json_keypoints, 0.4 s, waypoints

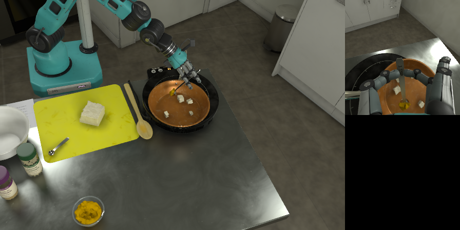R 421 506 1109, 46 63 -62, 88 -36 29, 6, tips 0 -13 108, 19 77 116, 0 8 109, -19 80 114. Camera 1238 61 2001, -57 26 -78, 32 94 9
{"arm": {"points": [364.9, 431.1, 1184.1, 409.2, 511.1, 1105.5, 431.9, 501.8, 1112.9], "thumb": [0.0, -12.7, 107.8], "index": [19.3, 76.9, 116.1], "middle": [0.0, 7.7, 109.4], "ring": [-19.3, 79.7, 114.1]}}

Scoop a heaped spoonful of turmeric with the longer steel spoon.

{"arm": {"points": [352.1, 406.2, 1171.2, 412.7, 497.8, 1121.7, 429.1, 487.2, 1126.3], "thumb": [0.0, -10.5, 106.6], "index": [19.3, 80.3, 113.3], "middle": [0.0, 4.8, 107.5], "ring": [-19.3, 80.2, 113.3]}}
